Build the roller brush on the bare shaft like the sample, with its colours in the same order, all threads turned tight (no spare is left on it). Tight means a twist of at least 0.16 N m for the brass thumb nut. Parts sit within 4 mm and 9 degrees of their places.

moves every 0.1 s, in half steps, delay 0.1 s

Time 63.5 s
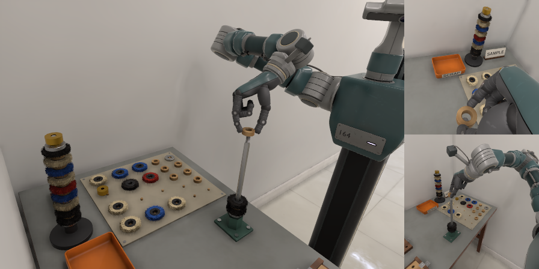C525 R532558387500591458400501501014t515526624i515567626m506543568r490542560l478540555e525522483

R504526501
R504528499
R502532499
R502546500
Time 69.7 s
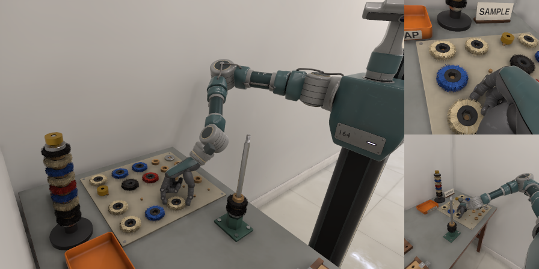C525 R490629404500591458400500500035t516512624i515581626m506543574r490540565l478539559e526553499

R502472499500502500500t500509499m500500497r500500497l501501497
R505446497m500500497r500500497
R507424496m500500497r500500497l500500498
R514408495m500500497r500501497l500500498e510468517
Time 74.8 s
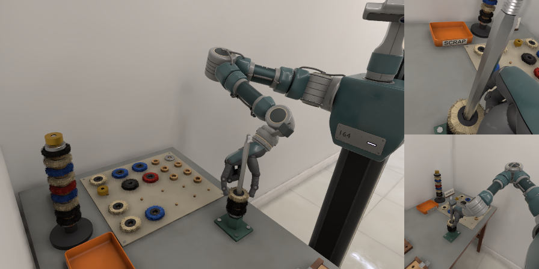C525 R532604386500591458400500501036t515512624i515580625m506545563r490543556l478541552e520539476

R504498501t500498500i500502500
R503496503t500498500i500502500
R502494517t500495500i500506500m500499502r500499501l500499501
R497490536t500494500i500507500m500499505r500498504l501498503
R479490559m500498507r500499503l500499502
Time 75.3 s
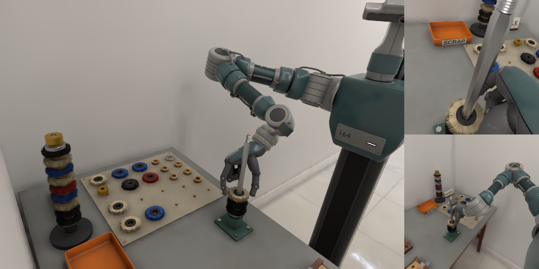C525 R532604388500591458400500501040t515509624i515584625m506545564r490542557l478541552e520539478

R459492574m500499507r500499507l501499506
R448500586m500500505
R445508589m500501503
R449518590r500500502l500500502
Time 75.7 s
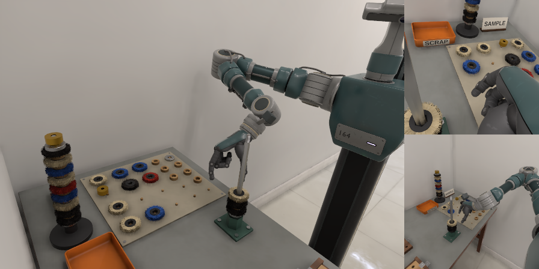C525 R525603401500591458400500501047t515504624i515589625m506543571r490540563l479539557e527543502

R452526591m500500501
R454528592
R455532588
R463546575
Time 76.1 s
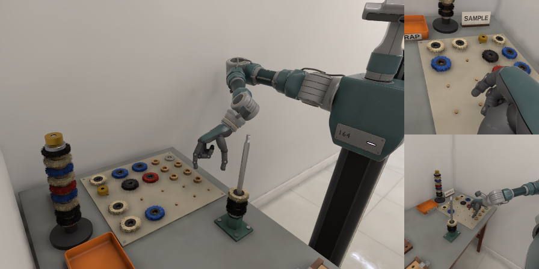C525 R512608423500591458400500500047t515504624i515589625m506544574r490540566l479539560e545553526

R473558557
R486554532
R497542512
R502522500
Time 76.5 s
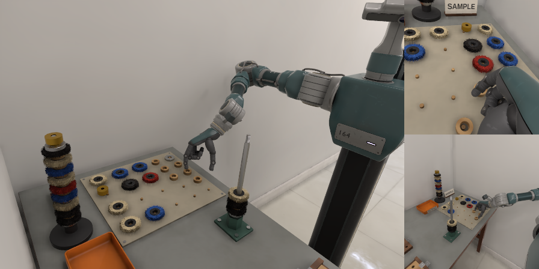C525 R506619436500591458400500500047t515504624i515589625m506544574r490540566l479539560e555556533

R502506500
hold
hold
R500510498t500504500i500496500
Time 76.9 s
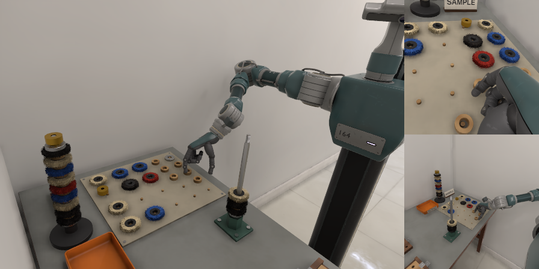C525 R505622436500591458400500500047t515504624i515589625m506544574r490540566l479539560e555556533

R500522498t500509500i500491500
R502530500t500513500i500487500
R504530501t500512500i500489500
R502522499t500502500i500497500
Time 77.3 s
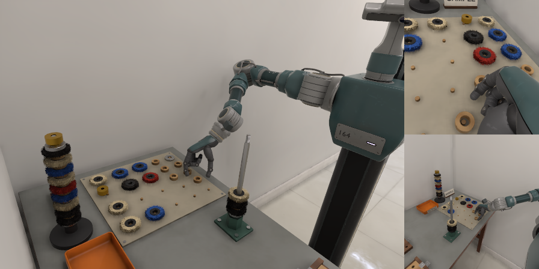C525 R505626436500591458400500501034t515512624i515580625m506544574r490540566l479539560e553556532

R502512499t501506499i501494499m500500498r500500498l500500498
Rt500501500i500498500m500500501r500500501l501500500
Rt500499500i500501500m500500501r500500501
Rt500503500i500496500m500500501r499500500
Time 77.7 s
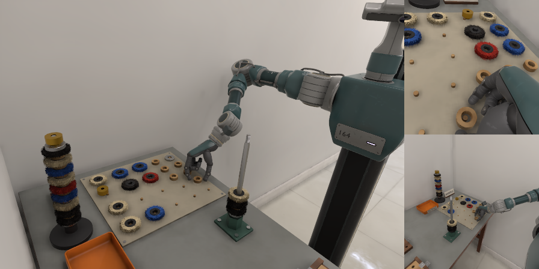C525 R505630436500591458400500501024t516519624i516573625m506544573r490540565l479539559e552555531

Rt500508499i500491499m500500497r500500497l500500498
Rt500510499i501490499r500500497
Ri501493499m500500497r500500497l501500497
Rt500502500i500498500m500500497r500500497l501500497
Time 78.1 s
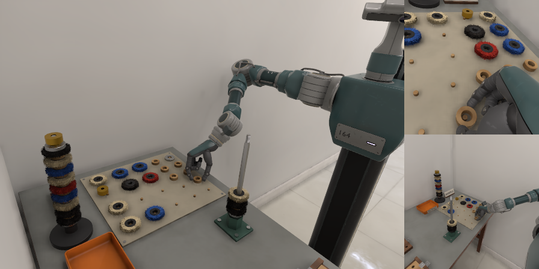C525 R505630436500591458400500501015t516525623i516567625m506543571r490540563l479539558e552556531

Rt499501500i499499500m500500497r500500497
Rm500500497r500501498l500501498
Rt500502500i500498500
Ri500497500
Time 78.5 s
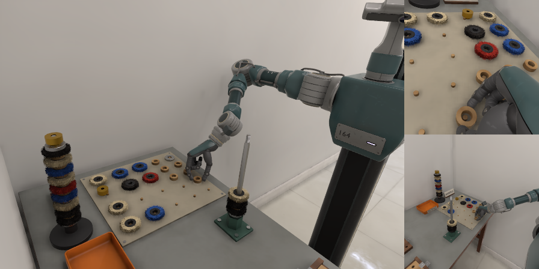C525 R505630436500591458400500501016t515525624i515567625m507544567r490541560l479540554e552556531

hold
Rt500503500m500500501
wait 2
R502488500t500505499i501495499
R500470498m500501499
R501442494t500504499
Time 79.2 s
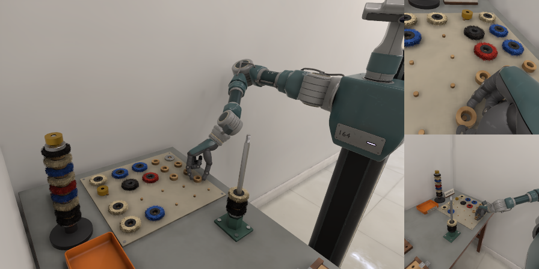C525 R505628437500591458400500501015t515525624i515566625m507543568r490541560l479540554e552556531

R506418491
R513402481m500500501
R518398469i500496499
R524402454
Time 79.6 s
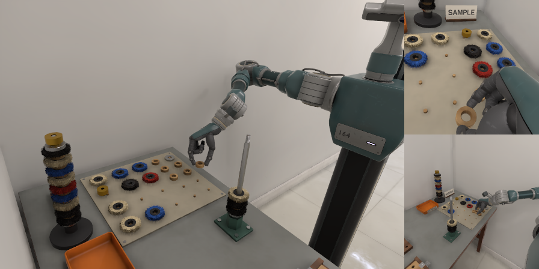C525 R506613435500591458400500501015t515525624i516566625m507544567r490541560l479540554e555556534

R530406448
R531408444
R531408444
R533408444t500505499i500495499
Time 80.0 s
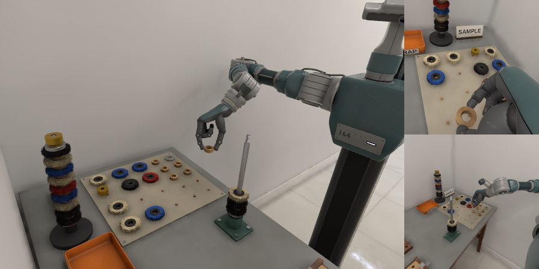C525 R513589423500591458400500501015t515525624i515566625m507544568r490541560l479540554e547552527

R533408444i501494499m500500499
R533408442r499501499
R533410442e459438432
R537420435t500506499m500500499
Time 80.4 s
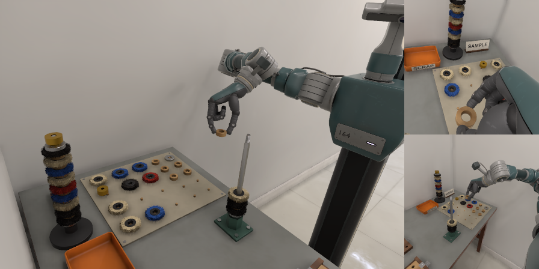C525 R520569411500591458400500501015t515525624i516566625m507544567r490541560l479540554e535544513

R543432426
R547458419t500505499i500495499
R547478421
R538494437
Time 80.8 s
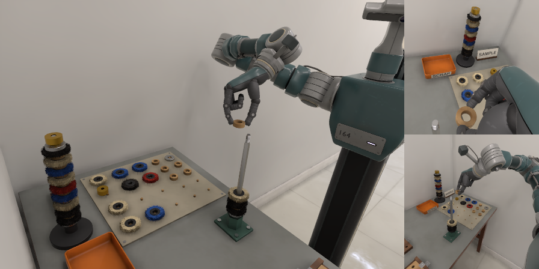C525 R527557397500591458400500501015t515525624i515566625m507544566r490542559l479540554e527529494

R527502457t500504500i500496499m500500501
R515502481498500500500
R505500495i501496499r500500501
hold
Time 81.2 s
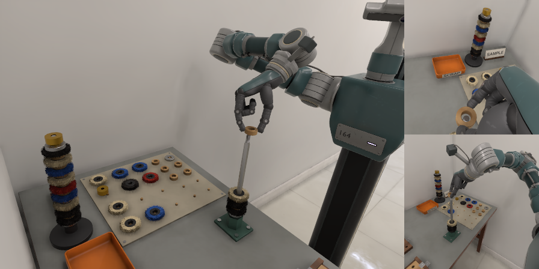C525 R533557387500591458400500501015t515525625i515566625m507544567r490542559l479540554e524524481

hold
R498500500
R494500500
R496502501
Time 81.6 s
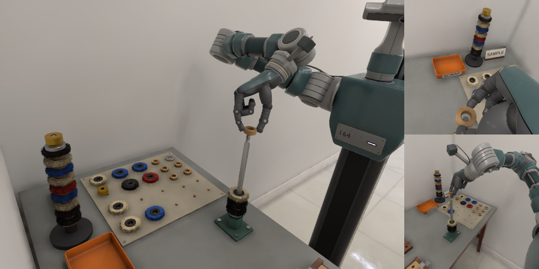C525 R532557387500590457400500501015t515525625i515566625m507544567r490541560l479540554e524525482

R500508500
R504516501
R504524501
R504528501e501504504
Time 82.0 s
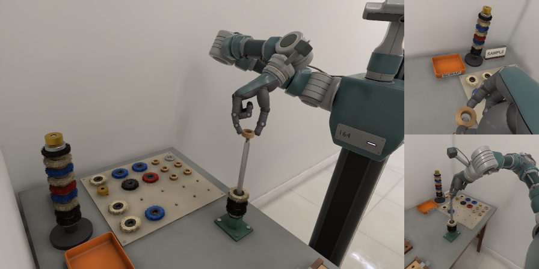C525 R532560387500590457400500501015t515525625i515566625m507544567r490541560l479540554e524526482

R502528499e500506502
R504530499
R504536501
R504554501
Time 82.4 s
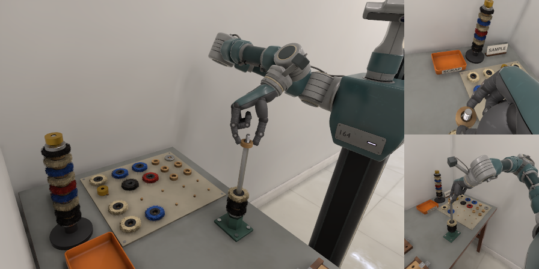C525 R532567387500591458400500501015t515525625i515566625m507544567r490541560l479540554e523528482

R502570499
R502582499
R502586499
R504588499e492538492
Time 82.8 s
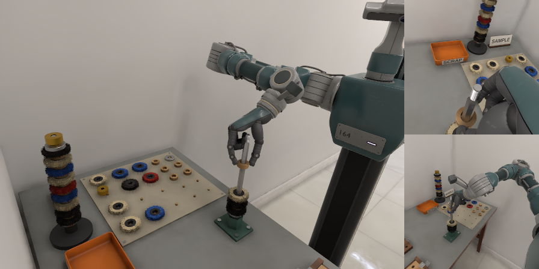C525 R531583387500591457400500501015t515525625i515566625m507544567r490541560l479540554e521534481

R504584501e493534494
R504566501
R504546501
R502524500
